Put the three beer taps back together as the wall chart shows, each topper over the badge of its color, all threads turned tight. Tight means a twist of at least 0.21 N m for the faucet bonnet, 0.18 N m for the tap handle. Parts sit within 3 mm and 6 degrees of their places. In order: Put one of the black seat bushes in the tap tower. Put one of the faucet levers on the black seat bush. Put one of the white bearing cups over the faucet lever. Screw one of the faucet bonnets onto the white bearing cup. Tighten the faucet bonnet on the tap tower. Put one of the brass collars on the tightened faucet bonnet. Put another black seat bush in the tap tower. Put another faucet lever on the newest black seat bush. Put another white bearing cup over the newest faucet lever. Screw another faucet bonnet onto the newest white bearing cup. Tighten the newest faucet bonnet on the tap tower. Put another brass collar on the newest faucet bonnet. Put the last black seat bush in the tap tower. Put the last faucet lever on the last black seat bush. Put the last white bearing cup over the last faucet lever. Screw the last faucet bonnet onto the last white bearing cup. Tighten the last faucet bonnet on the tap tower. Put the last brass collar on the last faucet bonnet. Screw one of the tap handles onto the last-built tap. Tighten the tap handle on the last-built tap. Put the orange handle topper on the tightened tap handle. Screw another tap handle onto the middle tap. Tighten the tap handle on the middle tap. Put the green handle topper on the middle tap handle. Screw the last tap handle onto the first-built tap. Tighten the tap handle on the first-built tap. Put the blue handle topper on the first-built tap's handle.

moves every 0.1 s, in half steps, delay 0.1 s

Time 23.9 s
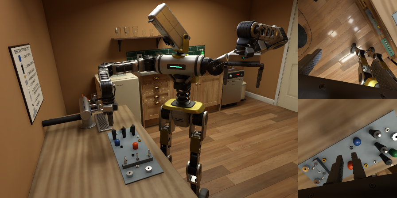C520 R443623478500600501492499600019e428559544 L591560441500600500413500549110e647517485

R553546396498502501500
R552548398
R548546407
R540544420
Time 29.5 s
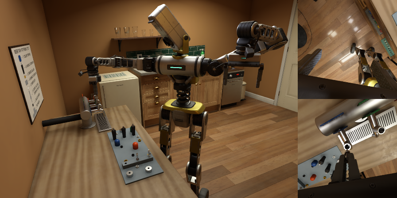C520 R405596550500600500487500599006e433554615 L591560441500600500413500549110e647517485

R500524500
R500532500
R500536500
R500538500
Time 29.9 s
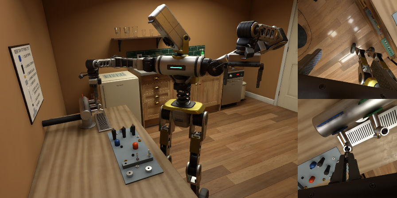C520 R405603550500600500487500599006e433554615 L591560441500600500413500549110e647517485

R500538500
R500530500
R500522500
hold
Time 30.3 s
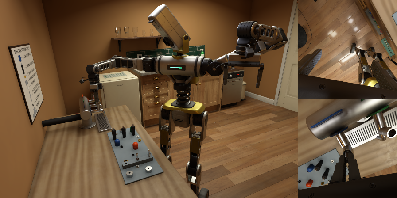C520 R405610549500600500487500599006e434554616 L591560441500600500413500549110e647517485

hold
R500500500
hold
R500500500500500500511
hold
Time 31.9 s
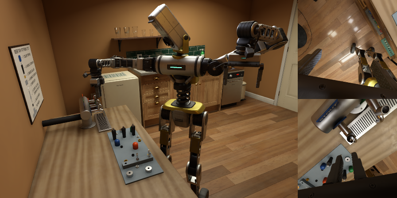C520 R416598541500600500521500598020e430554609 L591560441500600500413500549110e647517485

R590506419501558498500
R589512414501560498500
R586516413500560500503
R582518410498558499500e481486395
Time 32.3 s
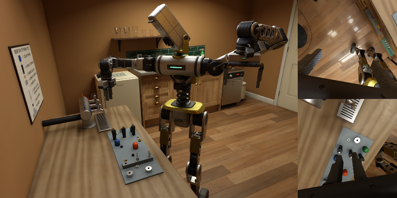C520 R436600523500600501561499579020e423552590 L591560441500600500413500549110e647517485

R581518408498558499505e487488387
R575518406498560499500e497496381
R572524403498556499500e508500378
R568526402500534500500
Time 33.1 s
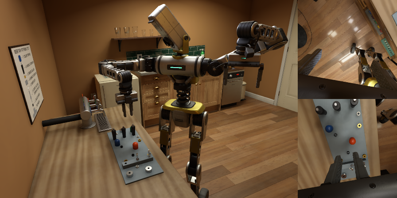C520 R468611480500600501593499537025e431554538 L591560441500600500413500549110e647517485

R537546394
R526556395
R515566398
R505584412
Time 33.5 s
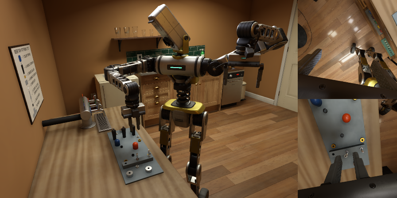C520 R476622457501600501593499537025e447560519 L591560441500600500413500549110e647517485

R498596429
R492598452
R491592473
R491568489
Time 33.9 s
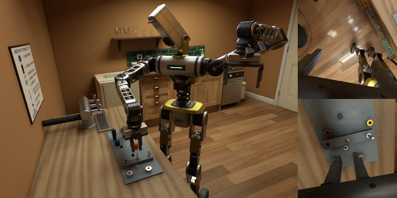C520 R477642443501600501593499536025e461572511 L591560441500600500413500549110e647517485

R493542496
R494518498
hold
hold
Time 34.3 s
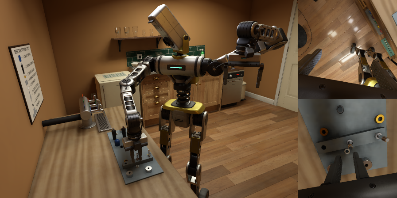C520 R476650442500600500593500537025e464575511 L591560441500600500413500549110e647517485

hold
R499520502
R499540502
R501544502
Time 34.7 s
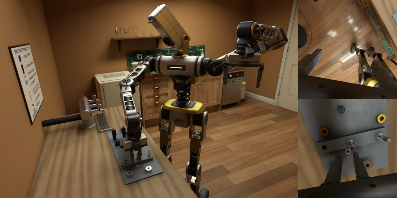C520 R476653443500600500593500537025e465577511 L591560441500600500413500549110e647517485

R500536500
R500522500
hold
hold
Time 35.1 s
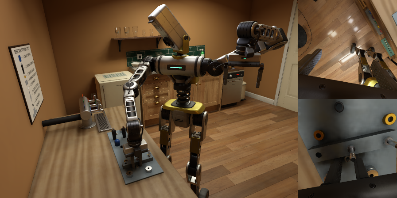C520 R476659443500600500593500537025e469580510 L591560441500600500413500549110e647517485

hold
R500500500500500500485
hold
hold
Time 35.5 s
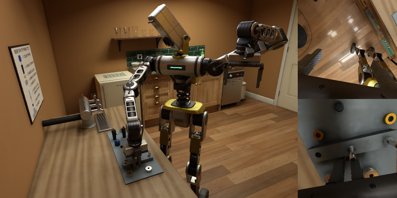C520 R476659443500600500593500537014e469580510 L591560441500600500413500549110e647517485

hold
R500500500500500500496
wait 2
R500484500
R494466498
R471442494
R446426494
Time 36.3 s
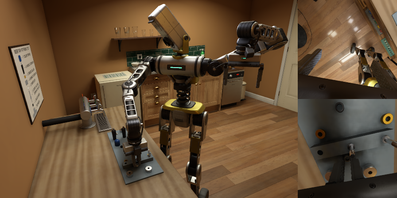C520 R474654442500600500593500537014e464576511 L591560441500600500413500549110e647517485

R419424495
R399432500
R388440509
R383448518
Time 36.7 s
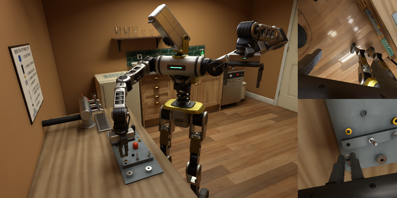C520 R458640441500600500593500537014e459569512 L591560441500600500413500549110e647517485

R385454533
R389456544
R395456559
R402458571
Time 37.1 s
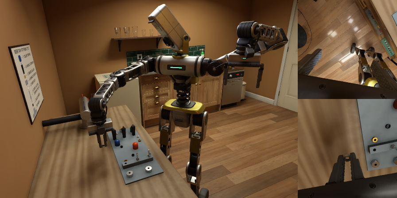C520 R430628450500600500593500537014e445562521 L591560441500600500413500549110e647517485

R412460586
R424460596502496501500
R437460603502480501500
R446462610500462500500
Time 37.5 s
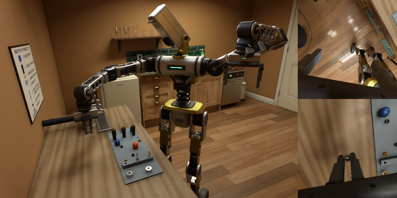C520 R411619469500600500592500540014e429557541 L591560441500600500413500549110e647517485

R457462615501454498500
R468462620501452498500
R477464622500450500500
R486464622502450501500
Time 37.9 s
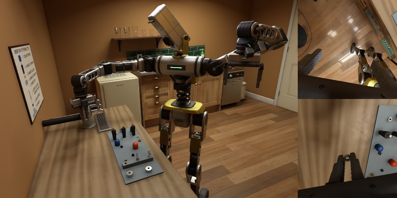C520 R402610495500600499572501569014e422554568 L591560441500600500413500549110e647517485

R491464624502452499500
R498466624502452499500
R506466624501452498500
R510466623501452498500
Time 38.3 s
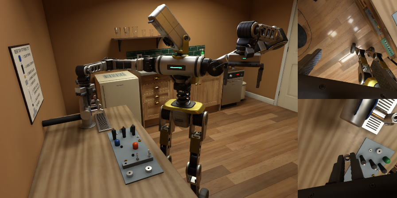C520 R401602522500600500542500591014e424553594 L591560441500600500413500549110e647517485

R515468614502452501500
R517474600502452501500
R512482570501450498500
R507490541501454498500
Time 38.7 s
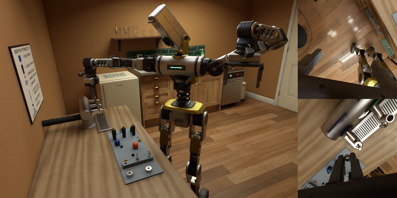C520 R404596546500600500506500600014e432554613 L591560441500600500413500549110e647517485

R504496518502472501500
hold
R500500500
hold
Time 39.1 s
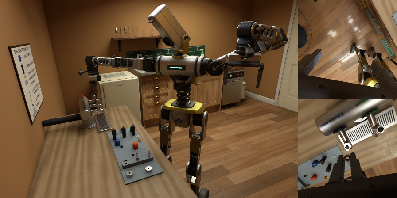C520 R405595549500600500489500599014e433554615 L591560441500600500413500549110e647517485

R498502499
R498514499
R500526500
R499536502
R500538500
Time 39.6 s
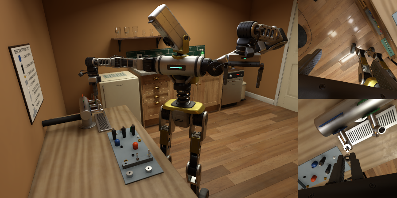C520 R405599550500600500489500599014e433554615 L591560441500600500413500549110e647517485

R500534500
R500526500
R500514500
hold
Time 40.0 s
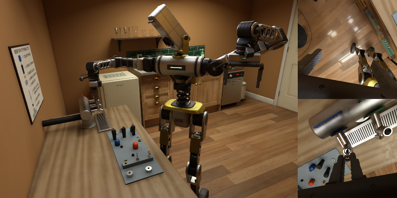C520 R405606550500600500489500599014e434554616 L591560441500600500413500549110e647517485

hold
R498514499
R498530499
R500534500
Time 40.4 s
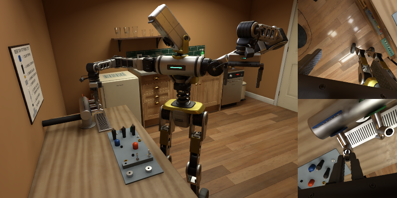C520 R405608550500600500489500599014e433554616 L591560441500600500413500549110e647517485

R501530498
R501518498e500508500 Le502500501
hold
hold
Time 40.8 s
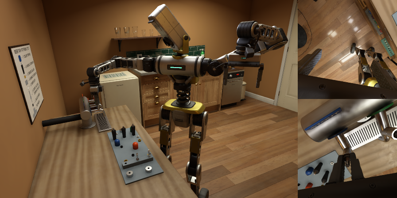C520 R405613549500600500489500599014e433555615 L591560441500600500413500549110e647517485

hold
R500500500500500500511
hold
hold
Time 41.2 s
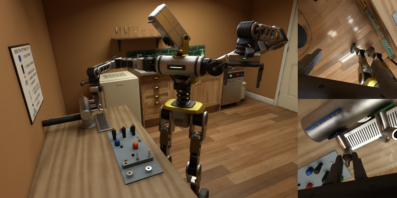C520 R405613549500600500489500599025e433555615 L591560441500600500413500549110e647517485

hold
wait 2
R500484500
R500466500500500500503
R502440492
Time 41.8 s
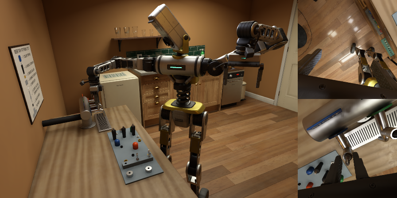C520 R405610549500600500489500599028e433555616 L591560441500600500413500549110e647517485

R504424478500498500504
R512454439
R520500402501498498504
R524536388
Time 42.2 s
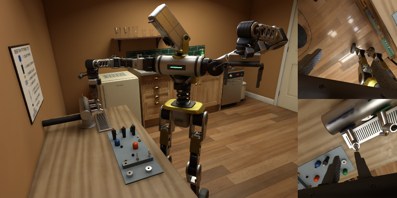C520 R407600540500600500488500599036e430554610 L591560441500600500413500549110e647517485

R523556390500500500505
R524568397
R523572399499498502503
R521576400e487512403
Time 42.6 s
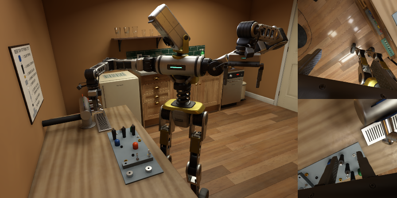C520 R413614513500600501487499599044e422555584 L591560441500600500413500549110e647517485

R520580402498498499500
R519580406
R518582410
R516580419
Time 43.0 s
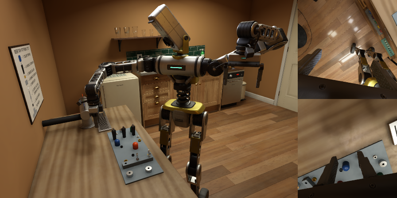C520 R417632492501600501486500599044e423560562 L591560441500600500413500549110e647517485

R514574433499498502500
R509558459
R503538480498498501500
R500518494
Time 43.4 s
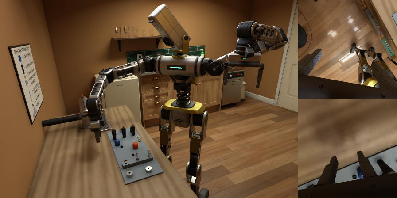C520 R420645482500600500485500599044e427567550 L591560441500600500413500549110e647517485

hold
hold
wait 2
R498500501
hold
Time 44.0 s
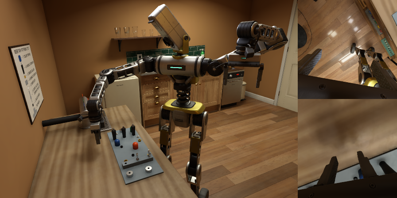C520 R420645482500600500485500599044e427567550 L591560441500600500413500549110e647517485

R499500502
hold
hold
hold
B499500504
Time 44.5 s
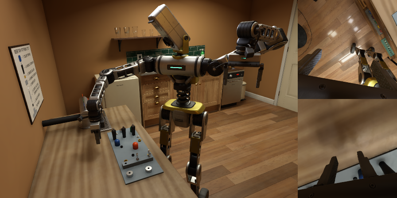C520 R420645482500600500485500599044e427567551 L591560441500600500413500549110e647517485

B499500515
B500500530
R503500497 L502500501 B500500544
L503500499 B500500556
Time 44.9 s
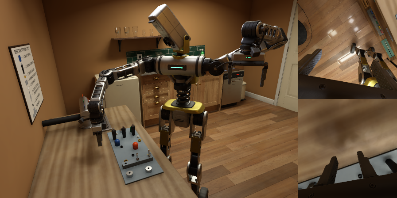C520 R427645472500600500476500597044e428567540 L601560445500600500409500542110e653517493

L504500501 B500500564
R500498500 B500500568
B500500568
B500500564
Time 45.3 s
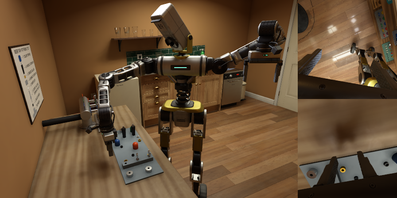C520 R447645448500600500457500590044e434567515 L624560458500600500402500522110e664518516

R500500500 B500500557
B500500546
L498500499 B500500531
B500500515
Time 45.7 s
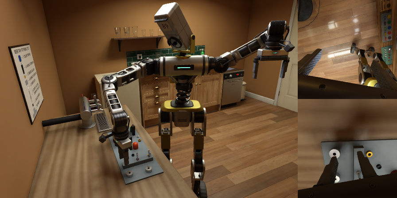C520 R464645434500600500445500583044e442567499 L638560469500600500400500508110e669518533

R496502502 L497500497
hold
R499500502
hold
